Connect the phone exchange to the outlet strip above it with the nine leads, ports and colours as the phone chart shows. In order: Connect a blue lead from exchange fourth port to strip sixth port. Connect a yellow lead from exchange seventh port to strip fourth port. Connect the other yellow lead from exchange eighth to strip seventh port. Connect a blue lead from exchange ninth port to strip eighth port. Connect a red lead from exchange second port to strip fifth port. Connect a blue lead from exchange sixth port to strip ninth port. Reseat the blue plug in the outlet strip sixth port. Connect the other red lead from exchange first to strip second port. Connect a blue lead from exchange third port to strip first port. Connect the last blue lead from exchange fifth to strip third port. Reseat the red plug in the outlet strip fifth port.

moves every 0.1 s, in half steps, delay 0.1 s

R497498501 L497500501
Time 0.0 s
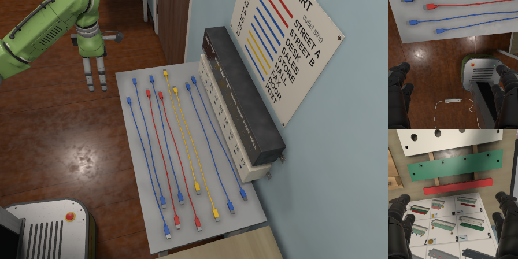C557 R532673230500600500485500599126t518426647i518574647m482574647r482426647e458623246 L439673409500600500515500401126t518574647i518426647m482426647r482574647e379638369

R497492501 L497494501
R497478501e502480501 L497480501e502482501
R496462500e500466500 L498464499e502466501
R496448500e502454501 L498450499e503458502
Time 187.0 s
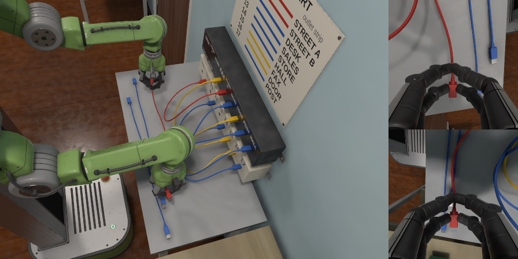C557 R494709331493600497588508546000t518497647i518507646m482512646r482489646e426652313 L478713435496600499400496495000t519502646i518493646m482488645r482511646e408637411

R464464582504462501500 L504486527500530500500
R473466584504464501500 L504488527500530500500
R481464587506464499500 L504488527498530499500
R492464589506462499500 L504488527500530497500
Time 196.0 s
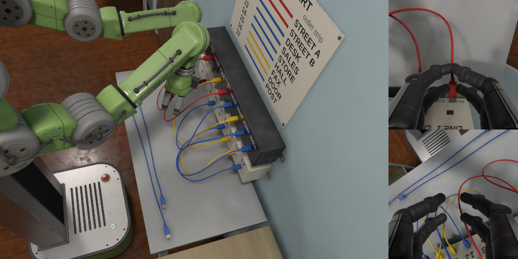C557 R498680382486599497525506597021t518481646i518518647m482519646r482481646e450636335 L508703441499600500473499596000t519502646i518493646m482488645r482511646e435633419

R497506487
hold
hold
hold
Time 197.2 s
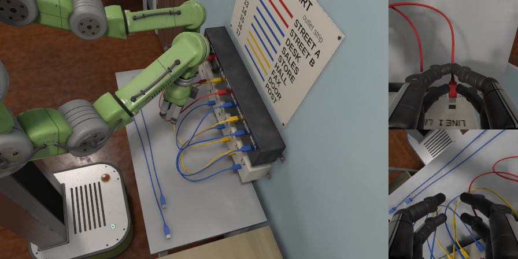C557 R498682378485599496530508595021t518481646i518518647m482519646r482481646e449637332 L511703441500600500473500596000t519502646i518493646m482488645r482511646e437632419

hold
hold
R498498499
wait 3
L504500498
L510500500
L512500502
L509500502
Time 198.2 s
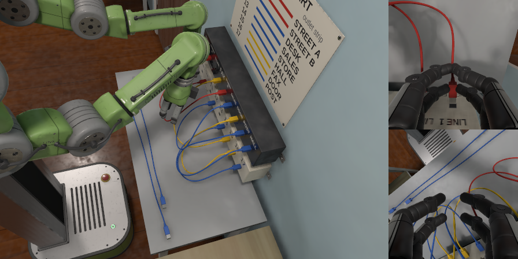C557 R498682378485599496530508595021t518481646i518518647m482519646r482481646e449637332 L512703441500600500473500596000t519502646i518493646m482488645r482511646e439631420

L509500502
L509498502
L507496501
L504496501
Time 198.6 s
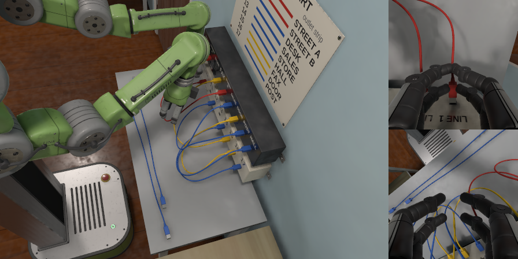C557 R498682378485599496530508595021t518481646i518518647m482519646r482481646e449637332 L514703442500600500472500596000t519502646i518493646m482488645r482511646e441631420

L506496502
L509494502
L512494502
L513494503
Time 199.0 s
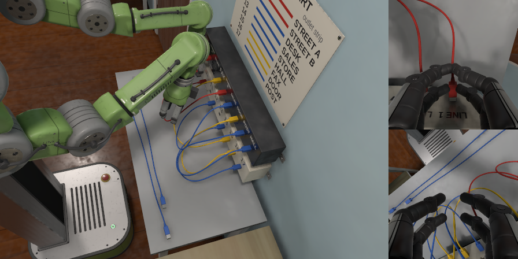C557 R498682378485599496530508595021t518481646i518518647m482519646r482481646e449637332 L515703443499600500473500596000t519502646i518493646m482488645r482511646e443630421

L513496503
L512496502
L512494502
L513494503
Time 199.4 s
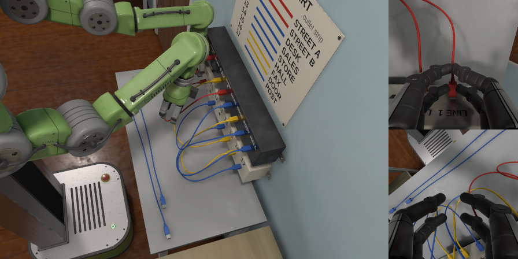C557 R498682378485599496530508595021t518481646i518518647m482519646r482481646e449637332 L516703443499600500473500596000t519502646i518493646m482488645r482511646e444629421

L516494503
L516494503
L516496503
L513496503
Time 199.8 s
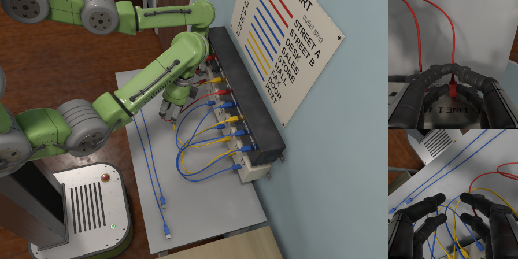C557 R498682378485599496530508595021t518481646i518518647m482519646r482481646e449637332 L518703443499600500473500596000t519502646i518493646m482488645r482511646e445629422

L514494501
L516494503
L517494504
L520494504
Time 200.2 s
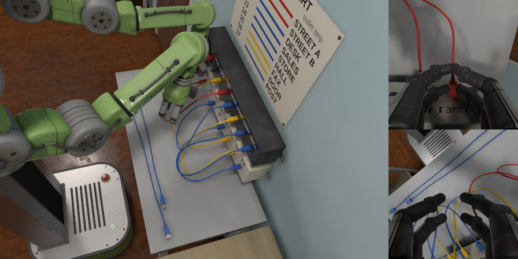C557 R497682378485599496530508595021t518481646i518518647m482519646r482481646e449637333 L518703443499600500473500596000t519502646i518493646m482488645r482511646e446628422

L503502500500500500500
hold
hold
Lm500542471
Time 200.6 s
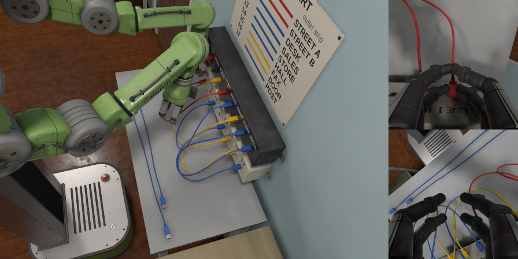C557 R498682378485599496530508595021t518481646i518518647m482519646r482481646e449637333 L518703443499600500473500596000t519502646i518493646m482488645r482511646e445629422

hold
hold
L501500498
L498500499
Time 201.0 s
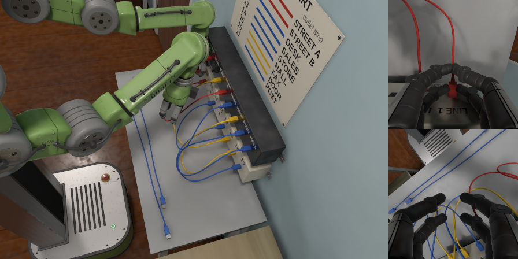C557 R498682378485599496530508595021t518481646i518518647m482519646r482481646e449637332 L518703443499600500473500596000t519502646i518493646m482488645r482511646e445629422

L497500497
L494500498
hold
L494500498
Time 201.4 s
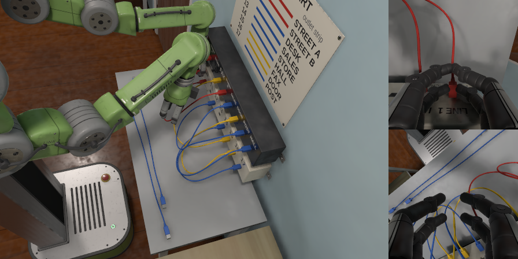C557 R498682378485599496530508595021t518481646i518518647m482519646r482481646e449637332 L517703443499600500473500596000t519502646i518493646m482488645r482511646e444629421

hold
hold
R490504471498508499500 Lt499474482i500539471m500539475r500461474
R483512442498518499500e469502465 L495498496t499489492i500522487m500523488r500477488e502502501
R477520417496524499500 L495494496t499509499i500498498m500502499r500499498
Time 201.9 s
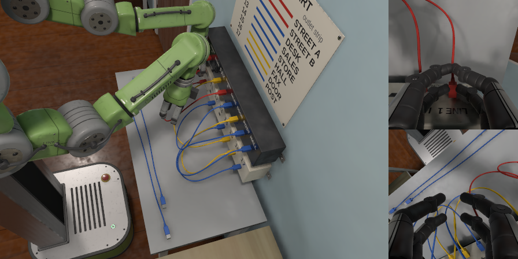C557 R497683374485599496534509594021t518481646i518518647m482519646r482481646e445638328 L517703443499600500473500596000t519502646i518493646m482488645r482511646e444629421

R476524403496528499500 L494492498t500516501i500488501m500493501r500507501
R478528397496532499500 L485484496t500516501i500487501m500492501r500507500
R485530398494532498500 L475476493t500509502m500493501r500507501
R497538402493532499500 L459476490500492500500m500497501r500503501
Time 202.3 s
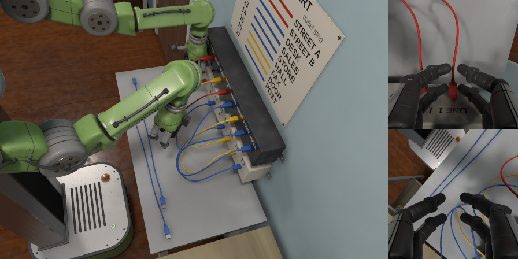C557 R493687357485599497551510586021t518481646i518518647m482519646r482481646e437641320 L516701443499600500473500596014t518516646i518486646m482483646r482516646e443630421

R510548405493534499500 L446482487499482502500
R523556408493534497500 L449498487500472503500m500501500r500499500
R531560412493534497500 L459512490500466503500
R538562418493532497500 L465520489499462504500
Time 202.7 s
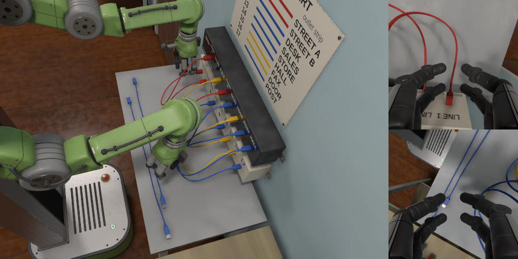C557 R496698334486599497572512568021t518481646i518518647m482519646r482481646e432648315 L506699440499600500459499591021t518519647i518481646m482480647r482519647e432632418

R543564419494532498500 L469522488499462504500
R547568423494534498500 L469522485499462504500
R548566428494532495500 L467520484500462503500
R544556443494528495500 L465520482499460504500
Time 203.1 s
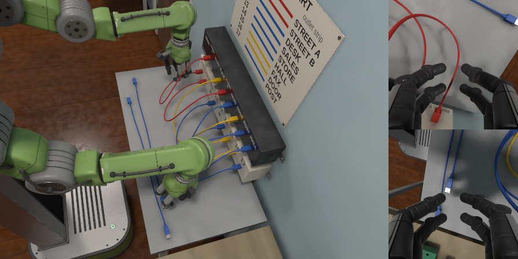C557 R504711320485599497585514551021t518481646i518518647m482519646r482481646e436651314 L500703438496600499438499579021t518519647i518481646m482481647r482519647e428633417

R534542458495520496500 L467520484501462506500
R519522477497512497500 L467522484501462506500
R506506492 L470522483501462506500
L468520482501462506500
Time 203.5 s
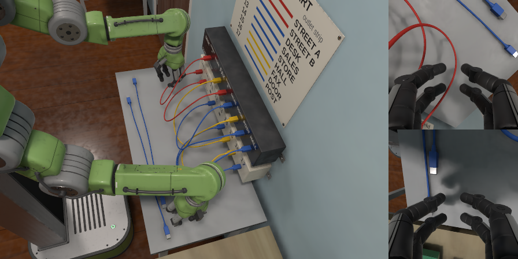C557 R511720311486599497592515537021t518481646i518518647m482519646r482481646e443651313 L493707434493600498419496558021t518519647i518481646m482481647r482519647e423634415

L468520482501462506500
L468518482502462504500
L468518482503462505500
L467520484503462505500
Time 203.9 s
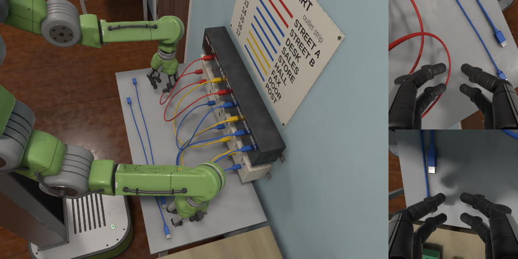C557 R511720311486599496592514536021t518481646i518518647m482519646r482481646e443651313 L487712430491599497406492533021t518519647i518481646m482481647r482519647e419635413

L470518486502462504500
L470518486502462504500
L470520486503462505500
L469520488505462504500
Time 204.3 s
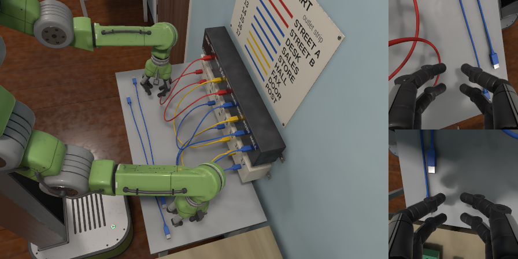C557 R511720311486599496592514536021t518481646i518518647m482519646r482481646e443651313 L481716427488599496401488505021t518519647i518481646m482481647r482519647e415635412

L468518489503464503500
L469514490503470503500
L471510492503476503500
L481506495
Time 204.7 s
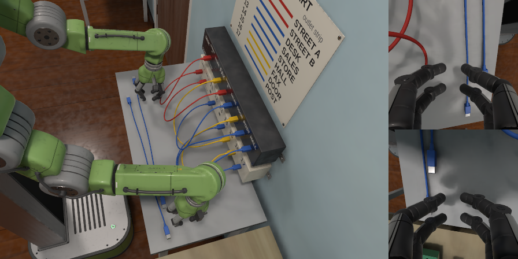C557 R511720311486599496592514536021t518481646i518518647m482519646r482481646e443651313 L474720425486599495403486479021t518519647i518481646m482481647r482519647e411636411

L493502499501496498500
hold
hold
hold
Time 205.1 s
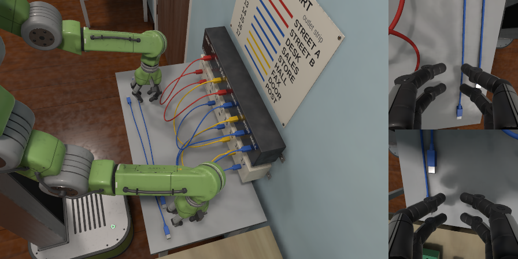C557 R511720311486599496592514536021t518481646i518518647m482519646r482481646e443651313 L472721424487599496405486473021t518519647i518481646m482481647r482519647e409636410

hold
hold
R499498502
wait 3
Le500506500
R497500500e500502500 Le496524499
Re500496500 Le493534499
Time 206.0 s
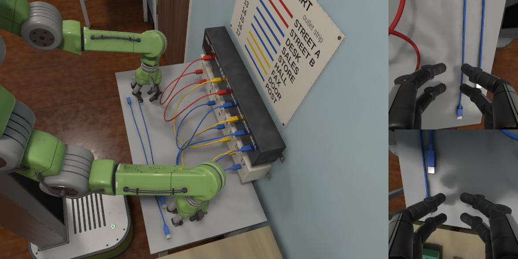C557 R511720311486599496592514536021t518481646i518518647m482519646r482481646e443652313 L472721424487599496405486473021t518519647i518481646m482481647r482519647e409636410

hold
hold
hold
hold
hold
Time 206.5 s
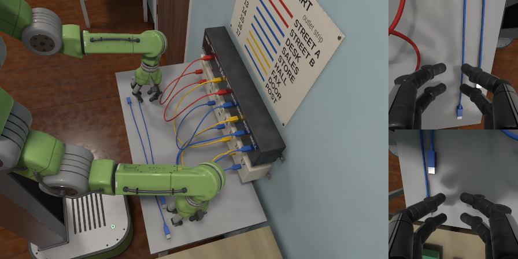C557 R511720311486599496592514536021t518481646i518518647m482519646r482481646e443651313 L472721424487599496405486473021t518519647i518481646m482481647r482519647e407640410

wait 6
B497500500
B487500500
L496498499 B475500500
B470500500
B476500500
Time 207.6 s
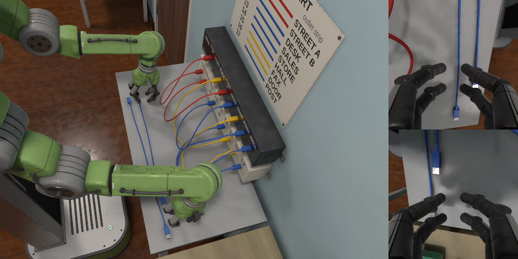C557 R507721310486599496592515536021t518481646i518518647m482519646r482481646e437651312 L469721423486599496405485473021t518519647i518481646m482481647r482519647e402640409

R496496499
L507504503499500502500
hold
hold
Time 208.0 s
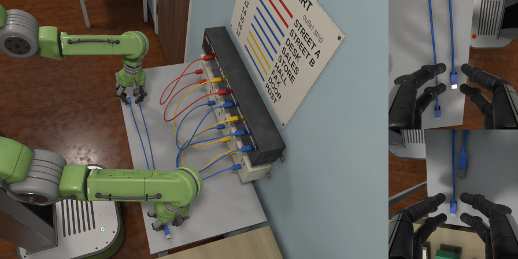C557 R498719307488599496592513536021t518481646i518518647m482519646r482481646e432651310 L459720420488599496405487473021t518519647i518481646m482481647r482519647e397640407

hold
hold
hold
L494496498
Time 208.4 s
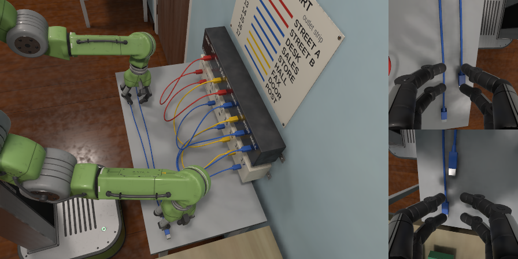C557 R501720308486599496592514536021t518481646i518518647m482519646r482481646e432651310 L462721421486599495405485473021t518519647i518481646m482481647r482519647e397640407

hold
hold
R496502499 L496504499
R483502496 L485504496502500501500
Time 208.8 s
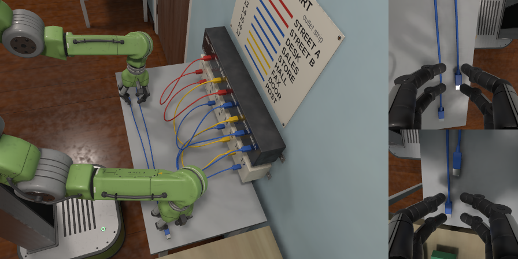C557 R500720308487599496592514536021t518481646i518518647m482519646r482481646e432651310 L461720421486599495405486473021t518519647i518481646m482481647r482519647e397640407

R477500494 L478498495
R478498495 L478494495
R487500497 L487496497
R496500499
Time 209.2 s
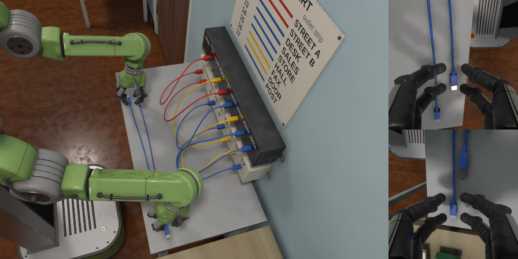C557 R497720307487599496592514537021t518481646i518518647m482519646r482481646e429652310 L458721420486599496405485473021t518519647i518481646m482481647r482519647e394640406

hold
hold
hold
hold
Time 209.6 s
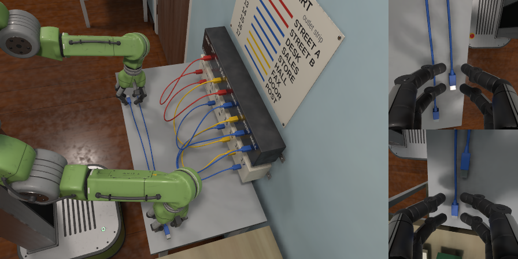C557 R497721307486599496592514536021t518481646i518518647m482519646r482481646e428652310 L458721420486599496405485473021t518519647i518481646m482481647r482519647e394640406

R496498499 L494500501
R496498499
hold
hold
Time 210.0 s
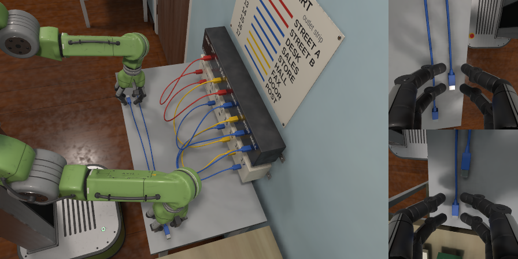C557 R497720307487599496592514536021t518481646i518518647m482519646r482481646e428652310 L458721420486599496405485473021t518519647i518481646m482481647r482519647e394640406

hold
hold
R497508500500506497500 L497508497501492496500
R499518502499512494500 L497516497503486493500
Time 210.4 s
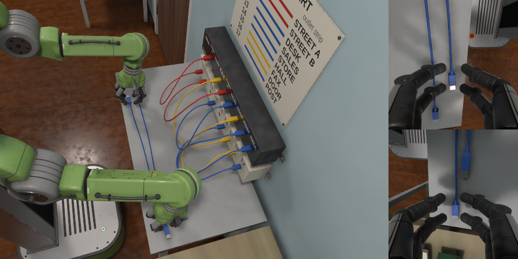C557 R497721307486599496592514536021t518481646i518518647m482519646r482481646e428652310 L458721420486599496405485473021t518519647i518481646m482481647r482519647e394640406

R499524502501510493500 L497520497503490493500
R497522500502506494500 L497520497502494494500
R498520499502502494500 L497520497502498494500
R498518499 L498518499502500494500
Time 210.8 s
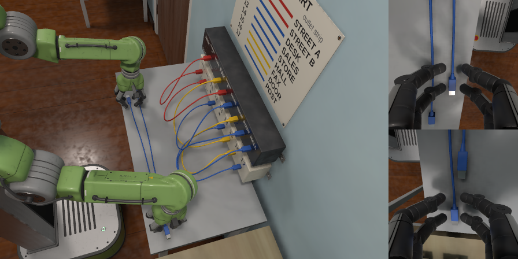C557 R497725307490599497595510530021t518481646i518518647m482519646r482481646e426653310 L458725420490599497406490466021t518519647i518481646m482481647r482519647e391642406

R497514500501500496500 L497516500
R497510500 L497512500
R497504500500500497500 L497506500501500498500
hold
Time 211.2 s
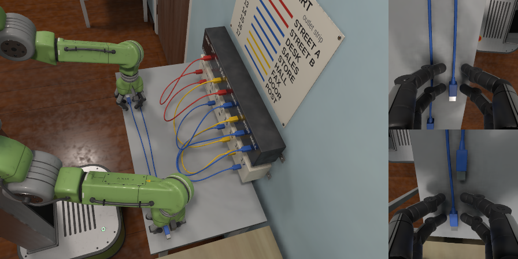C557 R497728307493600498595508530020t518481646i518518646m482519646r482481646e425653310 L458728420493600498406493466021t518519647i518481646m482481647r482519647e390643405

hold
Rt500502500i500498500m500498500r500502500 Lt500496500i500502501m500502500r500497500
Rt500504500i500496500m500496500r500504500 Lt500494500i500504501m500505500r500495500
Rr500504500 Lr500495500
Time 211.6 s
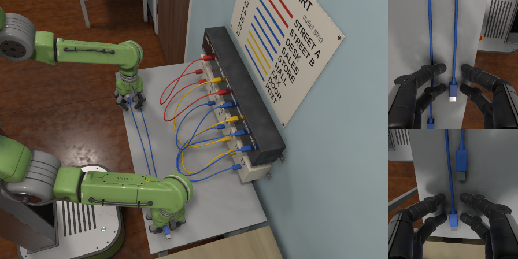C557 R497728307493600498595507530020t518482646i518518646m482518646r482482646e425653310 L458728420494600499406494466020t518518647i518482646m482482646r482518647e390643405

Rt500504500i500496500m500496500r500504500 Lt500494500i500505500m500505500r500495500
Rt500504500i500496500m500496500r500505500 L496502499t500494500i500505500m500505500r500495500
Rt500504500i500496500 Lt500494500i500505500m500501500r500499500
Rt500504500i500496500m500501500r500499500 L496500499500500500500t500494500i500505500m500499500
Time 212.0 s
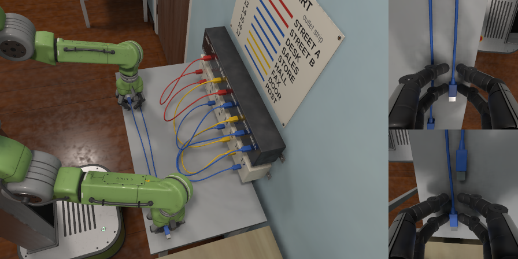C557 R497728307493600498595507530010t518487646i518513646m482514646r482486647e425653310 L458728420494600498406494466007t518510647i518487647m482486647r482514647e390643405

Rt500504500i500496500m500501500r500499499 Lt500494500i500505500m500500499
Rt500504500i500496500 Lt500494500i500505500
Rt500504501i500496501 L498502499t500494499i500506500m500501500
Rt500504500i500496500r500499500 Lt500496498i500503499m500501500r500497499
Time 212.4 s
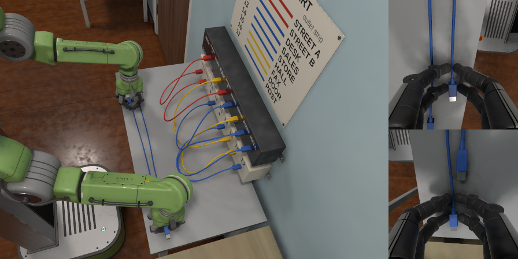C557 R497728307493600498595507530001t518492646i518509646m482514646r482485646e425653310 L458728420494600498406494466000t518506648i518490648m482485646r482514647e390643405

Rt500505500i500495500 Lt500484491i500521490m500519492r500479491
Rt500507499i500493499 Lt500472482i500536476m500535480r500464479
Rt500505499 Lt500465475i500545465m500544469r500456468
Rt500514492i500481490m500483493r500517493
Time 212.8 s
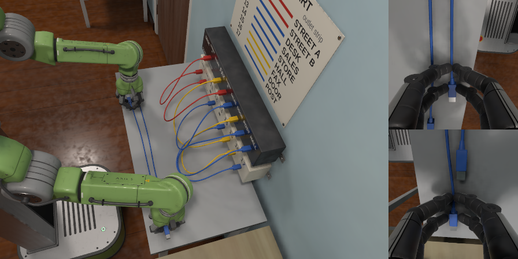C557 R497728307493600498595507530000t519493648i518508648m482515646r482485646e425653310 L458728420494600498406494466000t518504647i518492647m482486646r482511646e390643405

Rt500526484i500465477m500467482r500533482 Li500542467
Rt500534475i500455462m500457470r500543470
Rt500532477i500456464r500541471
Ri500457465m500459471r500541472
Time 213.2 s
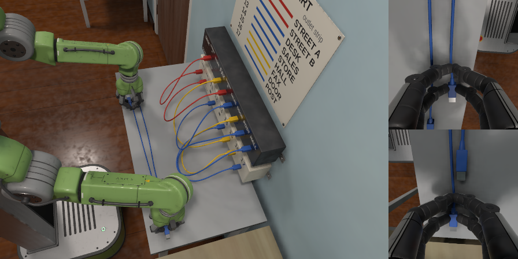C557 R497728307493600498595507530000t518496647i518505646m482512645r482488645e425653310 L458729420494600499406494466000t518503647i518493646m482487646r482510646e390643405

hold
hold
hold
R500484500499500504500 L500482500498500506500
R499464504497498510500 L503464497497502510500
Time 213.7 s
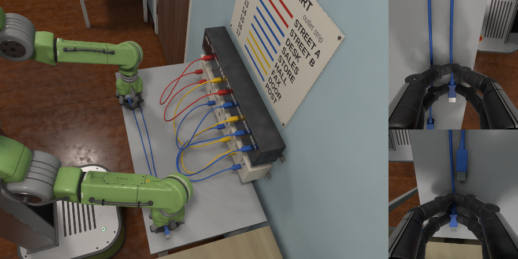C557 R496728307493600498595508530000t518496647i518505646m482511645r482488645e425653310 L457728419493600498406493466000t518503647i518493646m482487646r482510646e390642405

R500442516498492509500 L518448494497508507500
R497428529499482507500 L533442488496516505500
R496424540503472505500 L544444487496526502500
R498430547506466502500 L548454488496534499500
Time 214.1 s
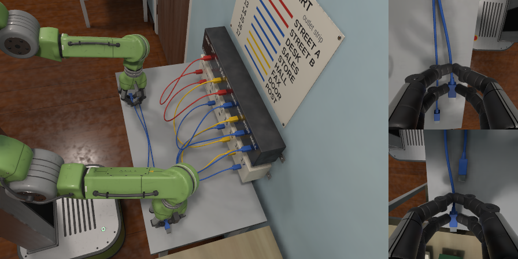C557 R496718310488599496592513536000t518496647i518505646m482511645r482488645e427652310 L461719418488599497405488472000t518503647i518493646m482487646r482510646e394640406

R503434547506462499500 L544456497495538496500
R507436542506462499500 L535456505495540496500
R513432539506464499500 L524450515495538496500
R515432538506464499500 L519444521497538497500
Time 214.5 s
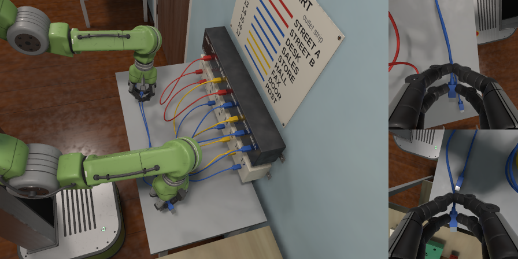C557 R497704319489599496580511559000t518496647i518505646m482511645r482488645e428649312 L470710417489599497401489498000t518503647i518493646m482487646r482510646e401637407

R517430542504464498500 L514440521498538496500
R515430545504464498500 L514436524497538495500
R512428548504464498500 L515434525497538495500
R512428551505464497500 L518432525498538496500
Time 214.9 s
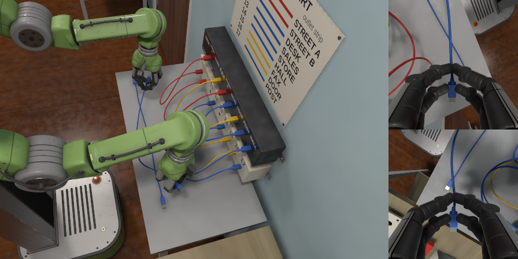C557 R501687329492600497559508580000t519496647i518505646m482511645r482488645e433641315 L475695423492600497405493530000t518503647i518493646m482487646r482510646e405633408

R510432557505464497500 L522434523498538496500
R506438562505464497500 L528440523499536494500
R504448568503466497500 L535446523499538494500
R500460572503466497500 L538454523501538496500
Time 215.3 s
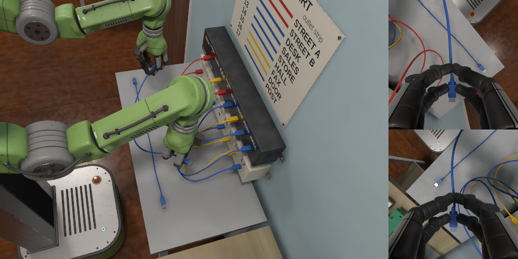C557 R503675340494600498539504592000t519497646i518505647m482511645r482488645e437635317 L480684427495600498415497552000t518503647i518493646m482487646r482510646e408630410

R499472577503466497500 L542464521501538496500
R498480578505468497500 L545472521501538496500
R500488580505470497500e510496516 L546478522500538497500e549498516
R501496581503470497500 L548482521500538497500
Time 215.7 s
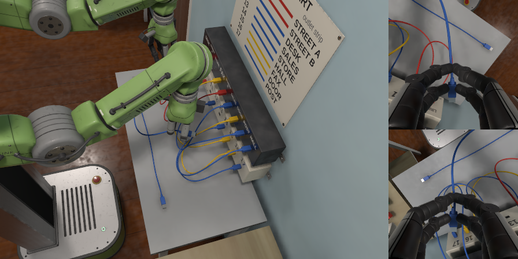C557 R503668357497600498515502599000t519497646i518506647m482511645r482488645e440630323 L489676432497600499432499574000t519503647i518493646m482487646r482510646e417627413

R503500582501470498500 L546488522500538497500
R504500581503470497500 L549492522501538496500
R502502577503470497500 L554496523501536496500
R499502571501472498500 L555496524503532497500
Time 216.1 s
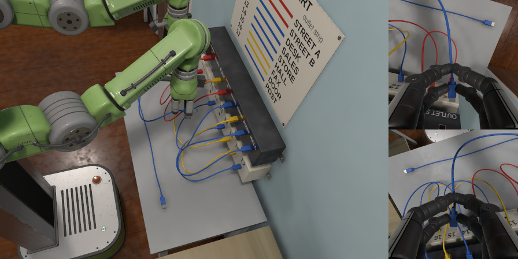C557 R504668374499600499493501600000t519497646i518506647m482511645r482488645e445629332 L499673437499600499456500590000t519503647i518493646m482487646r482510646e427626416

R497500554501480498500 L549494519501522498500
R498500534501488498500 L537496512501512498500
R496498515503494500500 L519498505
R496498502 L504498498
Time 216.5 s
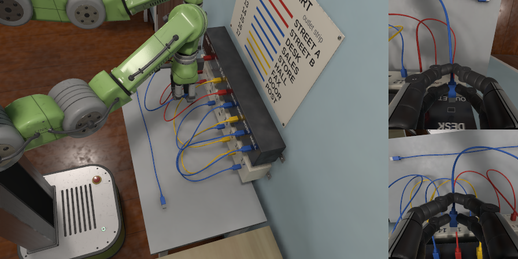C557 R505669387500600499477501597000t519497646i518506647m482511645r482488645e448627339 L511673442499600499472500596000t519503647i518493646m482487646r482510646e438622420

hold
hold
L498498499
hold
